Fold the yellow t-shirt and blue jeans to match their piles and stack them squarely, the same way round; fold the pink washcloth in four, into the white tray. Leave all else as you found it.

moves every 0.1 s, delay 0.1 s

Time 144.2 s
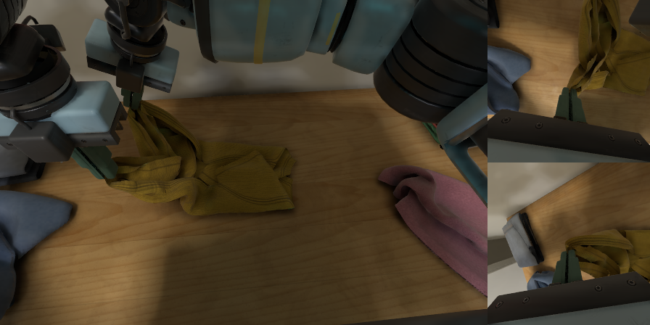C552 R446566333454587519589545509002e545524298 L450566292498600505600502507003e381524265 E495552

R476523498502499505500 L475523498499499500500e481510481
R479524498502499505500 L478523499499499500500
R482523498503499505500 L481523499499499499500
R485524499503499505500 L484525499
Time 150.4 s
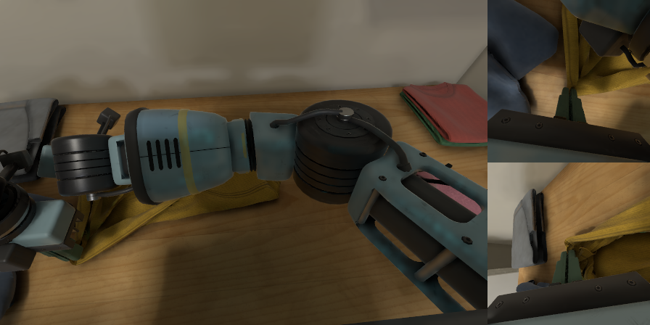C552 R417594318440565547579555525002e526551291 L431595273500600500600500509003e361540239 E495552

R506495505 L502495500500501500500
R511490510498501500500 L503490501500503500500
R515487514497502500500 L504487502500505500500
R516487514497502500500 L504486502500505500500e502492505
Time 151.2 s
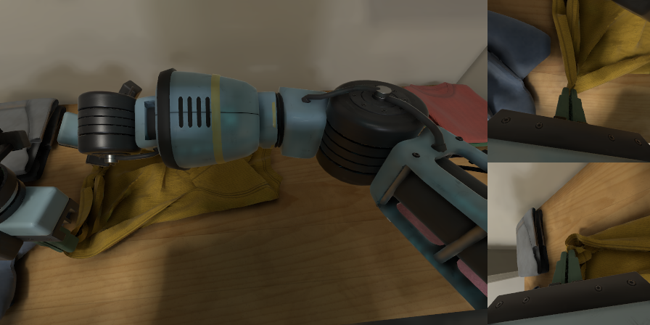C552 R426585326442567546580557518002e535547296 L434586275500600501600500499003e363536242 E495552

R522482514496503500500 L505481503500506500500
R523482512496503500500 L506481504500507500500
R525480511496503500500 L506480504500507500500
R526480509495503501500 L506479504500508500500
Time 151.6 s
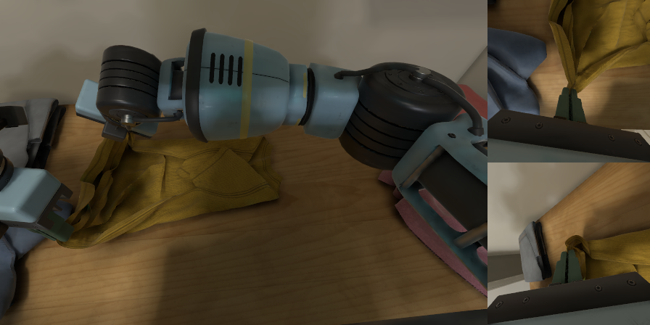C552 R436578333444570544581558510002e543543299 L436578276500600501599500489003e365533246 E495552

R528479508495506501500 L507478505502509499500
R530478506495508502500 L507478506504510498500
R531478505496508502500 L507477505505510498500
R533478506495509503500 L508476506505511498500e504488503
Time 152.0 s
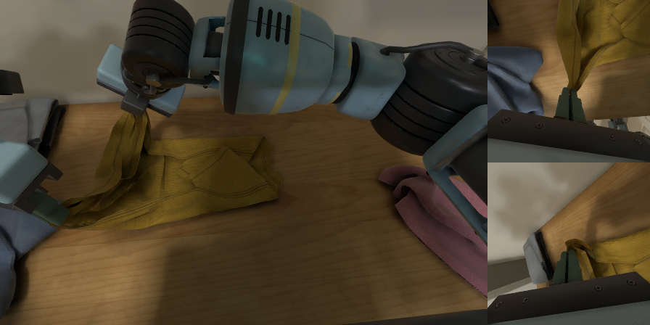C552 R448568336446572544580560500002e553539301 L439569278502600503597499476003e367529249 E495552

R535476506495509503500 L508476507505511498500e504489503
R535476506495509502500e527486500 L508476508505511498500e504490504
R535476505495509502500e527486498 L508476508505511498500e504490503
R536475505495509503500 L508475508505512497500
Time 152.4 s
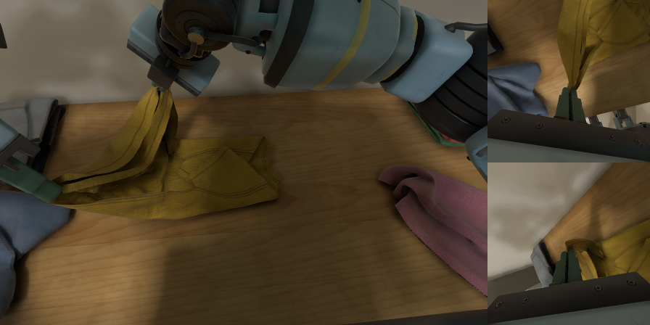C552 R463558339449573546576563485002e565534301 L442558281506599510592499460003e369524250 E495552

R536475505495510503500 L508475509505512497500
R534474504495510502500 L508475510505512498500
R532475503495510502500 L508475510505512498500
R532475503495510503500 L507474510506512498500
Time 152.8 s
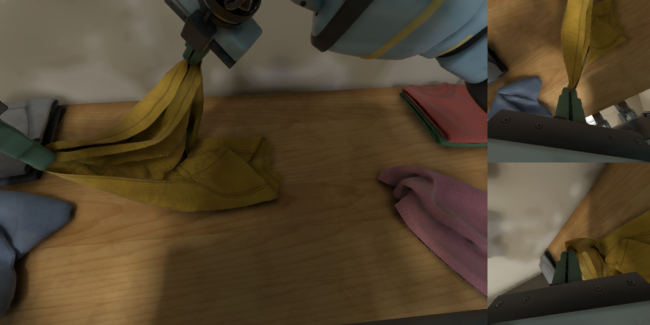C552 R479547341453575547570564469002e576530300 L446547285512598516583499444003e371521252 E495552

R531475503497510504500 L507474510508511501500
R530474501499510505500 L507474510510509503500
R529474499500510505500 L508474511511509504500
R529474498500510505500e521488491 L507474512511509505500e510484505
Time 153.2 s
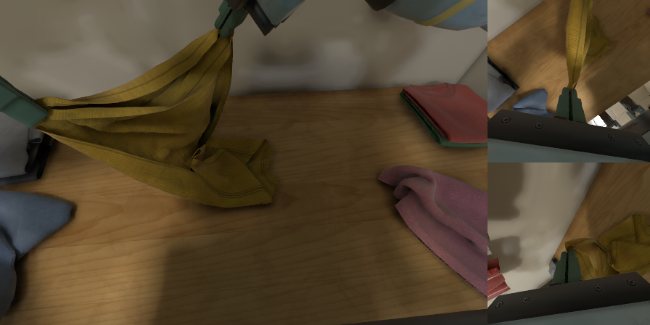C552 R493536342456574551561566456002e585526297 L449535290514596525573507432003e375516255 E495552

R528475497500510505500e520488490 L506474513511509505500e510484504
R528475496500510505500e519489490 L506475513511509504500e510487504
R527475496499510504500 L506475513510509504500
R525475495499509504500 L506475514510509504500
